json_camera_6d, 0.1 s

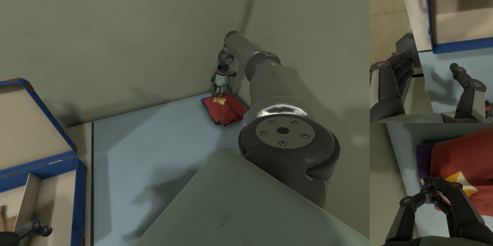R 189 -179 937, -3 58 81, 39 76 -53, 0, tips 0 3 141, 23 -6 141, 0 16 150, -23 -6 141. L -348 318 371, 6 60 79, -17 -78 60, 79, tips 0 50 145, 23 -47 146, 0 -47 146, -23 -47 147. Base. Head -49 49. Camera 1430, 0 -66 -75
{"right": {"position": [0.189, -0.179, 0.937], "rotation": [0.922, -0.299, 0.247, 0.386, 0.757, -0.527], "gripper": 0.000, "thumb": [0.000, 0.003, 0.141], "index": [0.023, -0.006, 0.141], "middle": [0.000, 0.016, 0.150], "ring": [-0.023, -0.006, 0.141]}, "left": {"position": [-0.348, 0.318, 0.371], "rotation": [-0.983, 0.177, -0.056, -0.175, -0.777, 0.604], "gripper": 0.079, "thumb": [0.000, 0.050, 0.145], "index": [0.023, -0.047, 0.146], "middle": [0.000, -0.047, 0.146], "ring": [-0.023, -0.047, 0.147]}, "base": [0.000, 0.000, 0.000], "head": [-0.848, 0.851]}

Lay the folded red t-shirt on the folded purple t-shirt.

{"right": {"position": [0.186, -0.183, 0.944], "rotation": [0.922, -0.297, 0.248, 0.385, 0.766, -0.515], "gripper": 0.000, "thumb": [0.000, 0.016, 0.132], "index": [0.023, -0.006, 0.141], "middle": [0.000, -0.009, 0.140], "ring": [-0.023, -0.006, 0.142]}, "left": {"position": [-0.347, 0.318, 0.371], "rotation": [-0.983, 0.177, -0.055, -0.175, -0.778, 0.604], "gripper": 0.079, "thumb": [0.000, 0.050, 0.145], "index": [0.023, -0.047, 0.146], "middle": [0.000, -0.048, 0.146], "ring": [-0.023, -0.047, 0.147]}, "base": [0.000, 0.000, 0.000], "head": [-0.847, 0.851]}
